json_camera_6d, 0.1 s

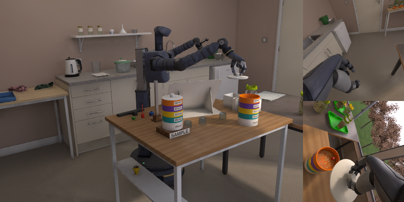R 556 -176 1694, -5 100 -4, 96 4 -27, 18, tips 15 28 124, 24 60 125, 6 61 125, -10 43 56, -22 42 51. L 575 -455 2761, 35 93 11, -40 25 -88, 13, tips 15 -27 125, 15 -67 125, 6 -43 74, -10 -40 66, -21 -39 59. Base. Camera 654, -4 -96 -26
{"right": {"position": [0.556, -0.176, 1.694], "rotation": [0.265, 0.049, 0.963, 0.963, 0.038, -0.267], "gripper": 0.018, "thumb": [0.015, 0.028, 0.124], "index": [0.024, 0.060, 0.125], "middle": [0.006, 0.061, 0.125], "ring": [-0.010, 0.043, 0.056], "little": [-0.022, 0.042, 0.051]}, "left": {"position": [0.575, -0.455, 2.761], "rotation": [0.847, -0.265, -0.461, -0.400, 0.253, -0.881], "gripper": 0.013, "thumb": [0.015, -0.027, 0.125], "index": [0.015, -0.067, 0.125], "middle": [0.006, -0.043, 0.074], "ring": [-0.010, -0.040, 0.066], "little": [-0.021, -0.039, 0.059]}, "base": [0.000, 0.000, 0.000]}

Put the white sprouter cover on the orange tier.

{"right": {"position": [0.555, -0.174, 1.693], "rotation": [0.265, 0.048, 0.963, 0.963, 0.038, -0.267], "gripper": 0.003, "thumb": [0.017, 0.044, 0.119], "index": [0.022, 0.051, 0.122], "middle": [0.006, 0.054, 0.122], "ring": [-0.010, 0.044, 0.055], "little": [-0.021, 0.041, 0.052]}, "left": {"position": [0.575, -0.454, 2.760], "rotation": [0.847, -0.264, -0.461, -0.400, 0.254, -0.881], "gripper": 0.013, "thumb": [0.015, -0.027, 0.125], "index": [0.015, -0.066, 0.125], "middle": [0.006, -0.043, 0.074], "ring": [-0.010, -0.040, 0.065], "little": [-0.021, -0.039, 0.059]}, "base": [-0.002, 0.000, 0.071]}
